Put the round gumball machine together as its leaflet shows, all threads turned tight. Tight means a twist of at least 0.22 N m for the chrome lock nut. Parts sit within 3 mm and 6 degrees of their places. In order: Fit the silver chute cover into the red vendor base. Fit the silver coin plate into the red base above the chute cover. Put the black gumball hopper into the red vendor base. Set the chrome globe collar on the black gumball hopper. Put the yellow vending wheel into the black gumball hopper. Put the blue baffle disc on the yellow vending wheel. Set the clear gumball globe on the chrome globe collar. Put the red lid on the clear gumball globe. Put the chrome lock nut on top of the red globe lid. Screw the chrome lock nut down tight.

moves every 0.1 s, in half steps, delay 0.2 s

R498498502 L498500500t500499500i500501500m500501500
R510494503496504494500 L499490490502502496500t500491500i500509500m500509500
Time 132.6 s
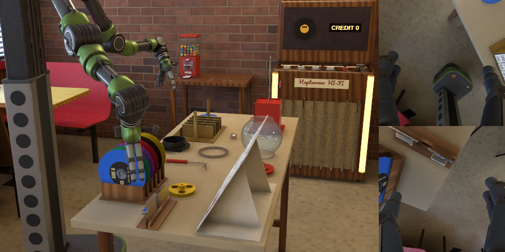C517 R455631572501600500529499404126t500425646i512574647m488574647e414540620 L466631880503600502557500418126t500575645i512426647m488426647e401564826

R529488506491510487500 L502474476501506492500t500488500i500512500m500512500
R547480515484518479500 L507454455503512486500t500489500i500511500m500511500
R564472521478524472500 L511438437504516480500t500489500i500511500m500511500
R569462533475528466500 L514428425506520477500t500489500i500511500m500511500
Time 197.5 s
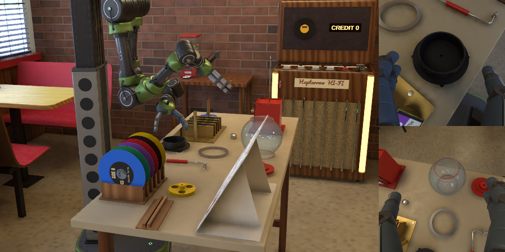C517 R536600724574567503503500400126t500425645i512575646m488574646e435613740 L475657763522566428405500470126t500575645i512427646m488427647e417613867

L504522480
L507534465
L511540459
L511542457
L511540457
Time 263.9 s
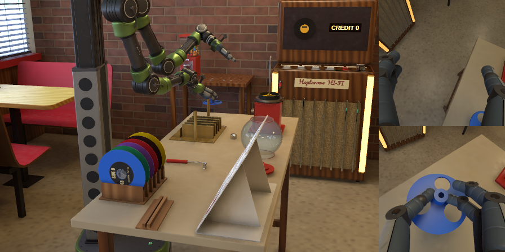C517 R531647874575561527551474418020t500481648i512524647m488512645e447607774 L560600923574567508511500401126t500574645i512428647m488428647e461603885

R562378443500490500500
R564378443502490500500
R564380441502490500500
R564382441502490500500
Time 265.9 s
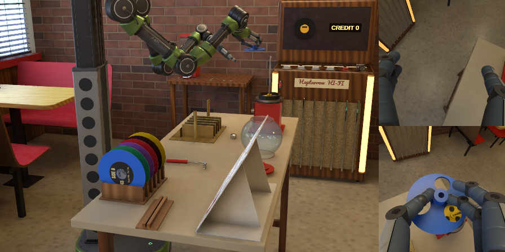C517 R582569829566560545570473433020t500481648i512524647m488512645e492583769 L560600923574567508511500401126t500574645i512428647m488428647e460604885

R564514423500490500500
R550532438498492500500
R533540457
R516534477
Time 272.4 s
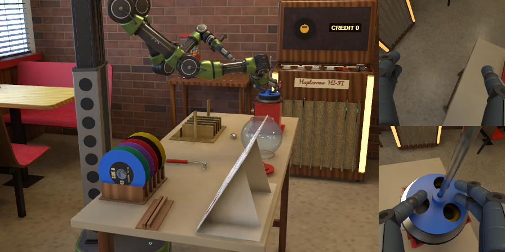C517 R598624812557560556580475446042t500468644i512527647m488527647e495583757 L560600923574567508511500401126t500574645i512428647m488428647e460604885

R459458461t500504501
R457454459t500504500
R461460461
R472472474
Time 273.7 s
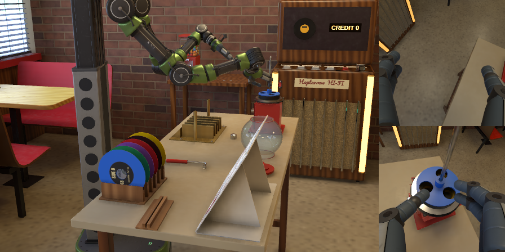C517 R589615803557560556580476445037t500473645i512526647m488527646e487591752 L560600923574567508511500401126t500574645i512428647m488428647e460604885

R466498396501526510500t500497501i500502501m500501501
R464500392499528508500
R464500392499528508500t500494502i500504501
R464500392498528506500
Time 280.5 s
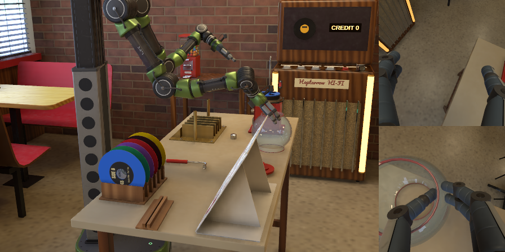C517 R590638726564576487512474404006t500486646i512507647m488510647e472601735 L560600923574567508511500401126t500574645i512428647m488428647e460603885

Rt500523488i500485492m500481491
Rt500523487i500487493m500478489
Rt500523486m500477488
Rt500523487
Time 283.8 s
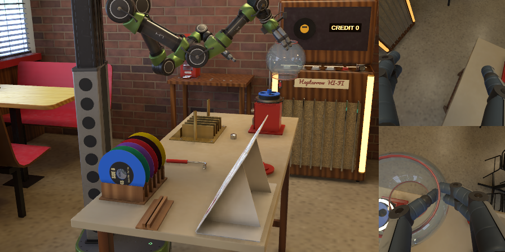C517 R607562758560576476496472404000t500490644i512502644m488508646e506569751 L560600923574567508511500401126t500574645i512428647m488428647e460604885

R503396570
R494406577502502500500
R486420583502496500500
R477440590500488500500
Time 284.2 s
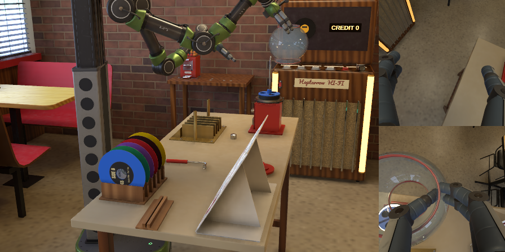C517 R609545768558576471489471405000t500490644i512501644m488508646e512556758 L560600923574567508511500401126t500574645i512428647m488428647e460604885

R467460595500482500500
R459484597500474500500
R453504596500470500500
R456534584500472500500
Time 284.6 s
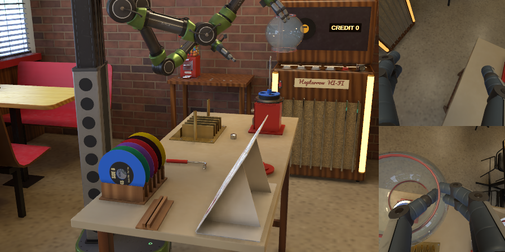C517 R607535782559576473494471405000t500490644i512501644m488508646e513549766 L560600923574567508511500401126t500574645i512428647m488428647e460604885

R461560569500476498500
R473588544500484500500
R484606521502490500500
R492618507
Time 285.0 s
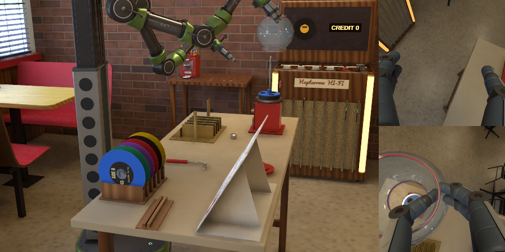C517 R600539796562576481508470405000t500490644i512501644m488508646e510554772 L560600923574567508511500401126t500574645i512428647m488428647e460604885

R494624500
R496624498
R496624498
R496624498
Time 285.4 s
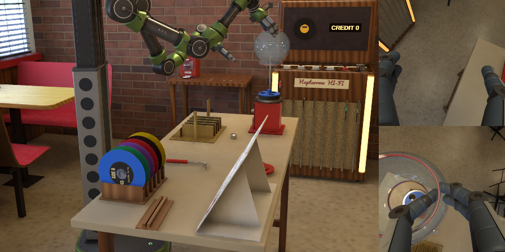C517 R599556799563576484512470405000t500490644i512501644m488508646e504566771 L560600923574567508511500401126t500574645i512428647m488428647e460604885

R496622498
R496606496
R496586496
R496554496
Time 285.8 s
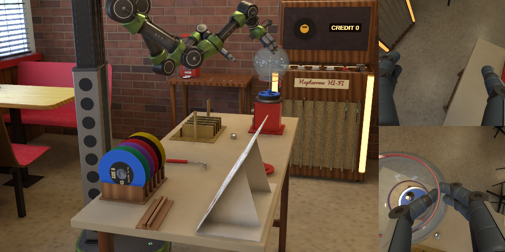C517 R599576799563576484512470405000t500490644i512501644m488508646e497577769 L560600923574567508511500401126t500574645i512428647m488428647e460604885

hold
hold
hold
hold
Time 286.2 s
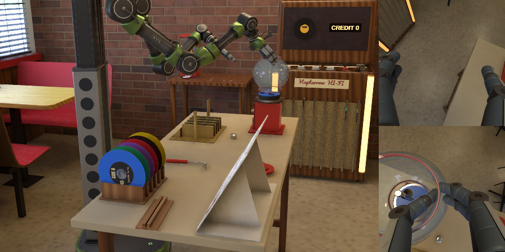C517 R599588799563576484512470405000t500490644i512501644m488508646e494582768 L560600923574567508511500401126t500574645i512428647m488428647e460604885

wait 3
R496496496
hold
hold
R494496496498500500500
R494496496494500502500
R494496496492500503500
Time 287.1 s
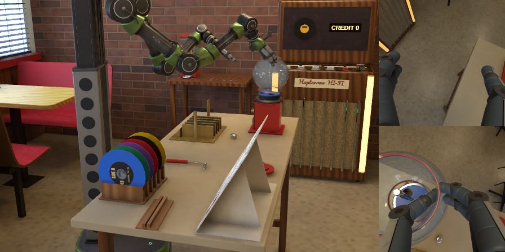C517 R599588799563576484512470405000t500490644i512501644m488507646e493582768 L560600923574567508511500401126t500574645i512428647m488428647e460604885

R494496496492500503500
hold
hold
hold
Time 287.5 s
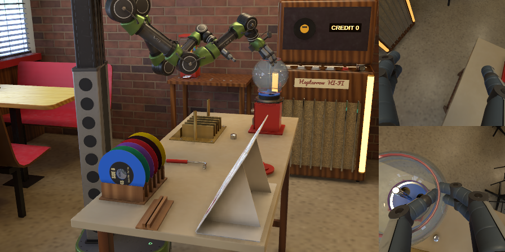C517 R598588799562576480512466407000t500490644i512501644m488507646e494581768 L560600923574567508511500401126t500574645i512428647m488428647e460604885

hold
R498498498500500500500
R498500498
R498506500
R496510498i500487493
R496514498
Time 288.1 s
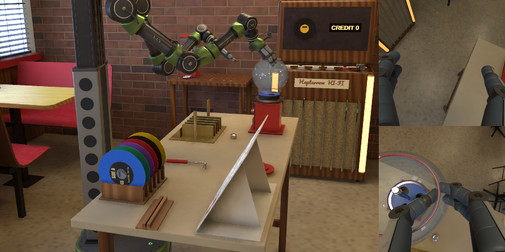C517 R598588799562576479512465407000t500490644i512501644m488507646e494581769 L560600923574567508511500401126t500574645i512428647m488428647e460604885

R496514498
R496514498
R496512498
R496508498
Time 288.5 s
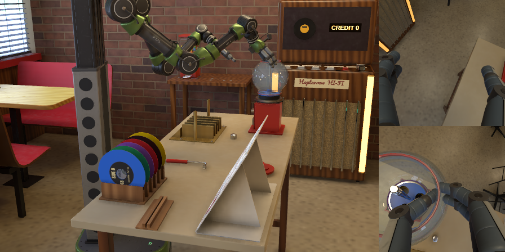C517 R598591799562576479512464407000t500490644i512501644m488507646e493582769 L560600923574567508511500401126t500574645i512428647m488428647e460604885

hold
hold
hold
hold
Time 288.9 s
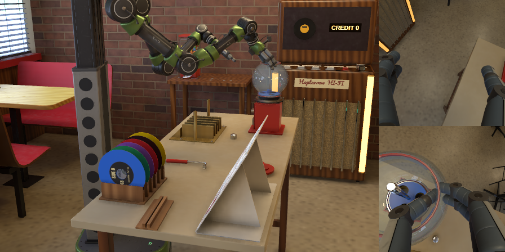C517 R598593799562576479512464407000t500490644i512501644m488507646e492583768 L560600923574567508511500401126t500574645i512428647m488428647e460604885

R496502496
R496508496
R496514498
R496516498
hold
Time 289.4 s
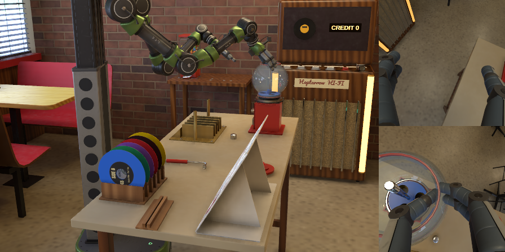C517 R598594799562576479512464407000t500490644i512501644m488507646e492583768 L560600923574567508511500401126t500574645i512428647m488428647e460604885

R496506498
hold
hold
hold
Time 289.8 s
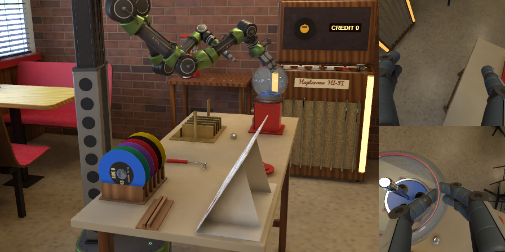C517 R598596799562576479512464407000t500490644i512501643m488507646e491584768 L560600923574567508511500401126t500574645i512428647m488428647e460604885

hold
R498500496500500500500t500512495i500493497m500490496
Rt500499500i500499500m500500501
R496498498t500498500i500501500m500502500
Rt500498500i500503500m500503500
Rt500497500i500504500m500504500
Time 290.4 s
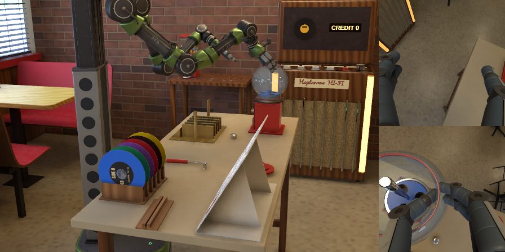C517 R598596799562575479512464407000t500488645i512502644m488508646e491584768 L560600923574567508511500401126t500574645i512428647m488428647e460604885

Rt500492500i500513501m500510500
Rt500490500i500515502m500510500
Rt500494500i500513502m500509500
Ri500508502m500505501
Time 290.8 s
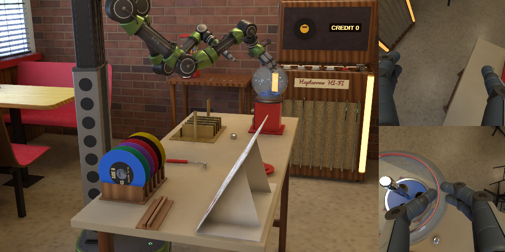C517 R598596799562576479512464407012t500482645i512509644m488514646e491584768 L560600923574567508511500401126t500574645i512428647m488428647e460604885

hold
Ri500503501
hold
R492492499
R484482501
R472468506
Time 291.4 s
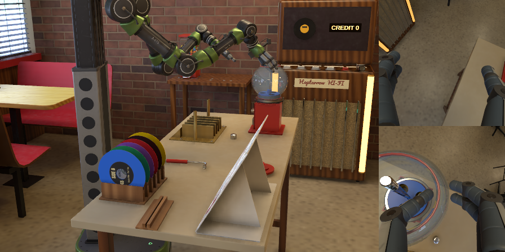C517 R598596799562576479512464407026t500478645i512520647m488521647e491584768 L560600923574567508511500401126t500574645i512428647m488428647e460604885

R461452511
R455446513
R455446513
R463458511
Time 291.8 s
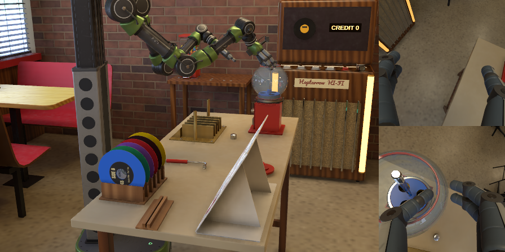C517 R595592800562576479512464407026t500478645i512521647m488521647e491584769 L560600923574567508511500401126t500574645i512428647m488428647e460604885

R476472506
hold
hold
hold
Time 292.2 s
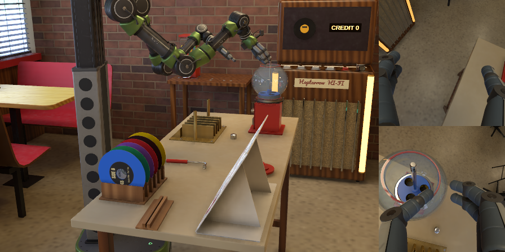C517 R589585802562576479512464407026t500478645i512521647m488521647e490585770 L560600923574567508511500401126t500574645i512428647m488428647e460604885

hold
R482494479506500498500t500491501i500509500m500509500
R465492461512500497500t500483501i500517500m500517500
R447492434518502499500t500476500i500524500m500524500
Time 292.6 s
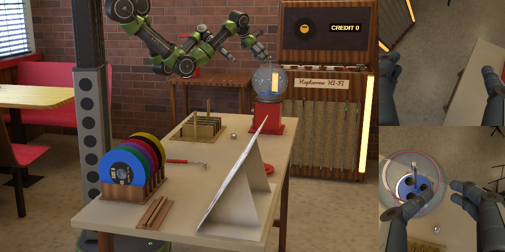C517 R589585802562576479512464407026t500478645i512521647m488521647e490585771 L560600923574567508511500401126t500574645i512428647m488428647e460604885

R435494415524504498500t500473500i500527500m500527500
R432502401524506498500t500472499i500528499m500528499
R434512395524508496500t500472499i500528499m500526499
R442524390520510497500t500479499i500517500m500522499
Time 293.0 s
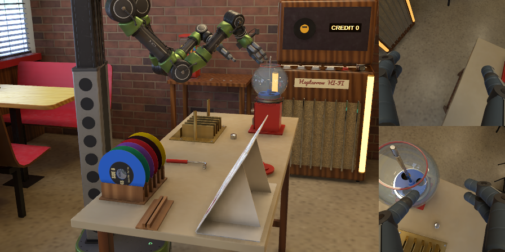C517 R582584792563577486511473404079t500451646i512547647m488547647e486590765 L560600923574567508511500401126t500574645i512428647m488428647e460604885

R448536390518514495500i500512500
R455548387514516493500i500506500m500506500
R461558387510518493500
R467566384507520491500
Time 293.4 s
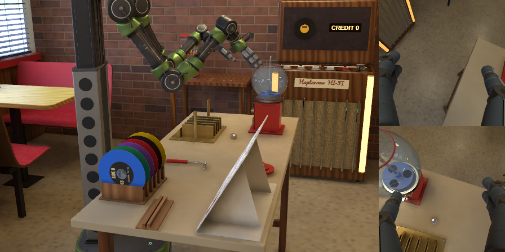C517 R573588776564577491505484401126t500426645i512571647m488573646e477599754 L560600923574567508511500401126t500574645i512428647m488428647e460603885

R471570384505522492500
R473576384503524490500
R475580384501524490500
R477584383499524490500
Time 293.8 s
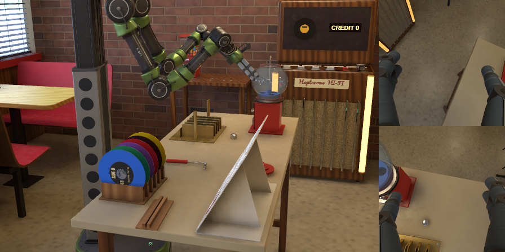C517 R569598758566574487494488401126t500426645i512574647m488573647e464606747 L560600923574567508511500401126t500574645i512428647m488428647e460603885

R477586383499524490500
R477586383497524490500
R477588383497524490500
R477588383497524492500
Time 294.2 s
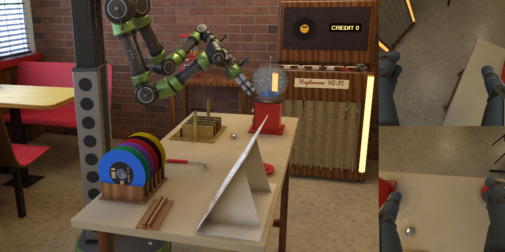C517 R566611740567571479481490402126t500426645i512573647m488573647e451611743 L560600923574567508511500401126t500574645i512428647m488428647e460603885

R477590383497522492500
R475590386498520494500
R475592386500518494500
R474592388500518496500
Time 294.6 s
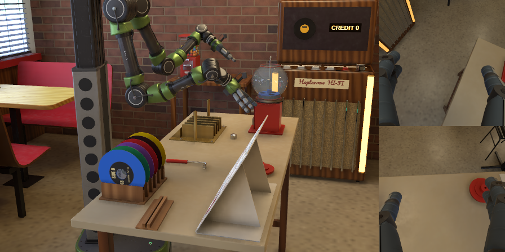C517 R564625722567568470469490406126t500426645i512573647m488573647e442613742 L560600923574567508511500401126t500574645i512428647m488428647e461603885

R474594388500516496500
R472596388502514498500
R472596388502512498500
R472596390502510500500
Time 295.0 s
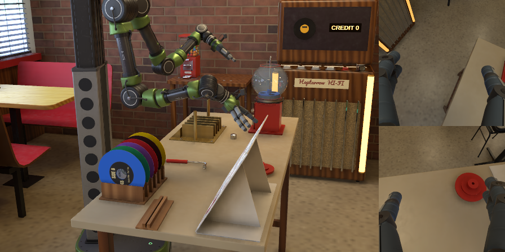C517 R560639704566566464460490409126t500426645i512573647m488573647e438613741 L560600923574567508511500401126t500574645i512428647m488428647e461603885

R474592394502508500500
R477580409502508500500
R483562429502506500500
R487540455
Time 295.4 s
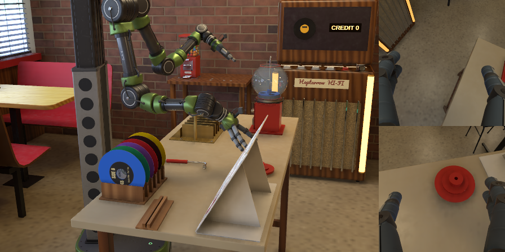C517 R557654687565566462456492411126t500426645i512573647m488573647e439613738 L560600923574567508511500401126t500574645i512428647m488428647e461603885

hold
hold
hold
hold
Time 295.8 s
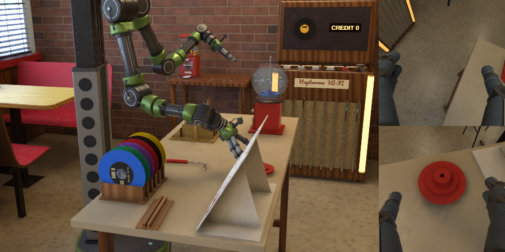C517 R555660680564567461454493411126t500426645i512573647m488573647e441612735 L560600923574567508511500401126t500574645i512428647m488428647e461603885

R498500500
hold
R500502502
hold
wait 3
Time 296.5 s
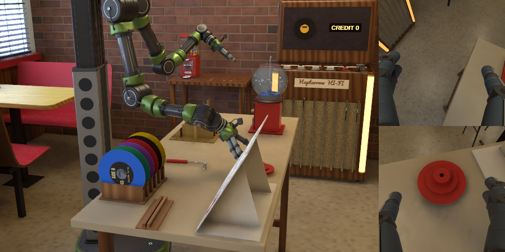C517 R555661680564567461454492412126t500426645i512573647m488573647e441612735 L560600923574567508511500401126t500574645i512428647m488428647e461603885

R508510493
R519522487
R531532480
R538538475
R538542475
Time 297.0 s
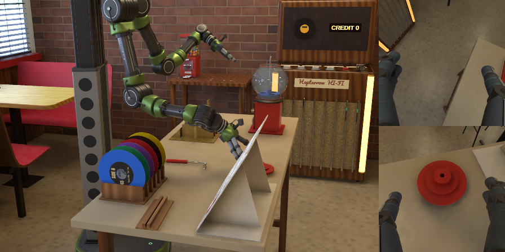C517 R556662680564567461454493412126t500426645i512573647m488573647e442612734 L560600923574567508511500401126t500574645i512428647m488428647e461603885

R536540475
R532536478
R527530480
R519520487
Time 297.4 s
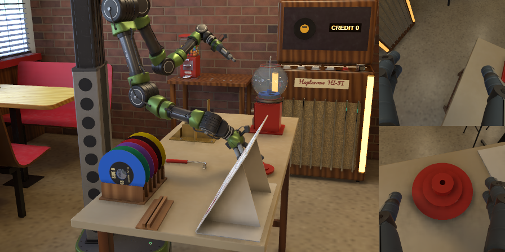C517 R563669676564567461454493411126t500426645i512573647m488573647e449610729 L560600923574567508511500401126t500574645i512428647m488428647e461603885

hold
hold
hold
hold
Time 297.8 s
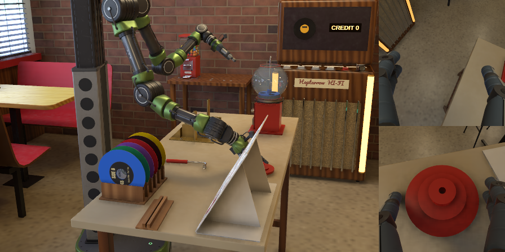C517 R566673674564567461454493412126t500426645i512573647m488573647e454607726 L560600923574567508511500401126t500574645i512428647m488428647e460603885

Rt500503500m500500499
Rt500505501m500497501
Rt500505501m500496501
Rt500506501m500495501
Rt500506500
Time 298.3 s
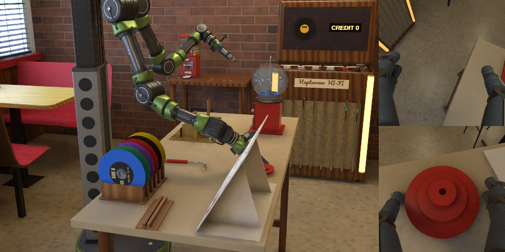C517 R567673674564567461454493412126t500429646i512573647m488572647e455607726 L560600923574567508511500401126t500574645i512428647m488428647e460603885

Rt500505500m500497500
Rt500506500m500496500
Rt500507500m500496500
Rt500508500m500496500
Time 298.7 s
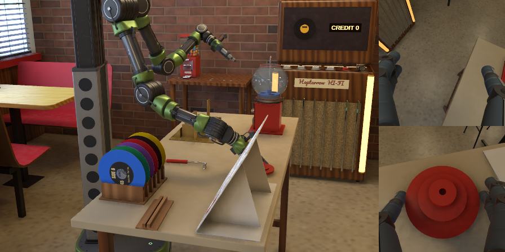C517 R567673674564567461454493412118t500435646i512573647m488567648e455607726 L560600923574567508511500401126t500574645i512428647m488428647e460603885

Rt500509500m500495500
Rt500510500m500494501
Rt500512500
Rt500514500
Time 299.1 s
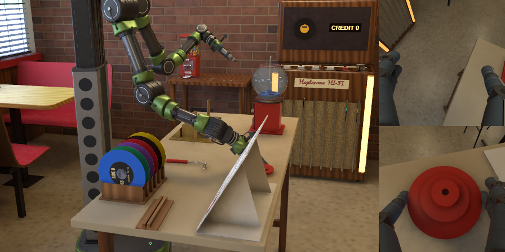C517 R567673674564567461454493412112t500441646i512573647m488566647e455607726 L560600923574567508511500401126t500574645i512428647m488428647e460603885

Rt500515500
Rt500517500
hold
R498496500
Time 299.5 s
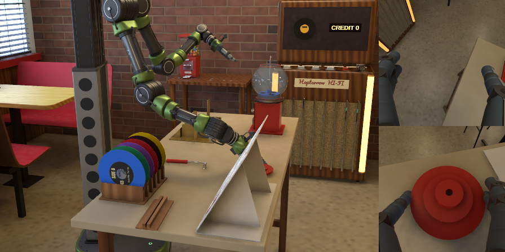C517 R567673674564567461454493412108t500447645i512573647m488571645e455607726 L560600923574567508511500401126t500574645i512428647m488428647e460603885

R498494500
hold
hold
hold
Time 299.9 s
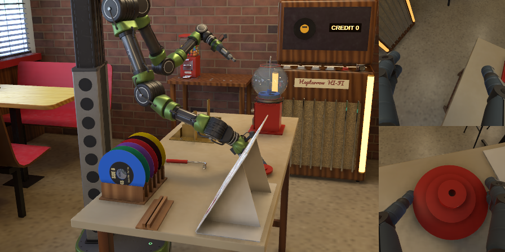C517 R567673674564567461454493412106t500450645i512573647m488574644e455607726 L560600923574567508511500401126t500574645i512428647m488428647e460603885

R498478500
R498458502
R501432510500498500500
R504416524500494500500
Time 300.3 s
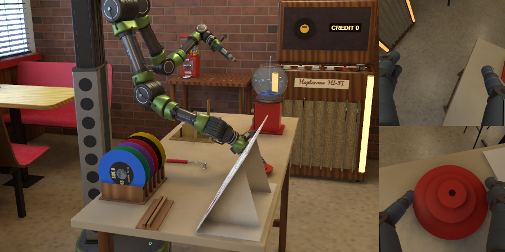C517 R567672674564567461454493411106t500450645i512573647m488574644e455607726 L560600923574567508511500401126t500574645i512428647m488428647e460603885

R510406547500490502500
R513402571500484502500
R519400589502480502500
R521398597502478500500
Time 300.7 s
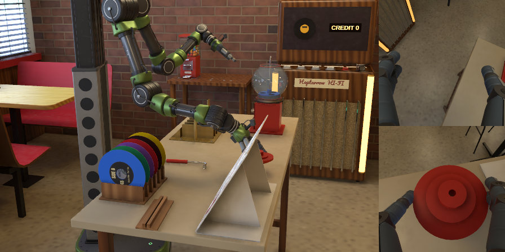C517 R568659678565567464457493410106t500450645i512573647m488574644e452609728 L560599923574567508511500401126t500574645i512428647m488428647e460603885

R522398603502478500500
R522398605500476500500
R522400607500476502500
R522402609500476502500
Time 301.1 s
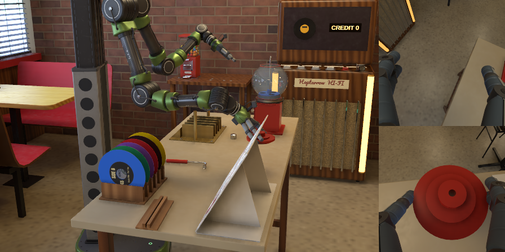C517 R571644693568568472467493406106t500450645i512573647m488574644e451610732 L560600923574567508511500401126t500574645i512428647m488428647e460603885

R522402611502476502500
R520404611502478500500
R520404611502478500500
R520406613502478500500
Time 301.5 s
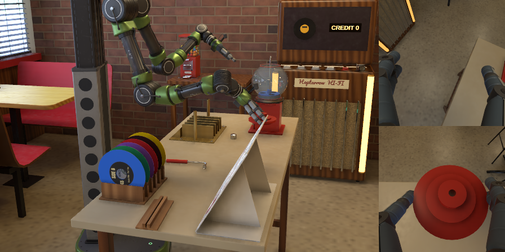C517 R575629710570569480480493402106t500450645i512573647m488574644e453609734 L560600923574567508511500401126t500574645i512428647m488428647e460603885

R520406613502478500500
R520408613502478500500
R520408613502478500500
R520408613500478500500
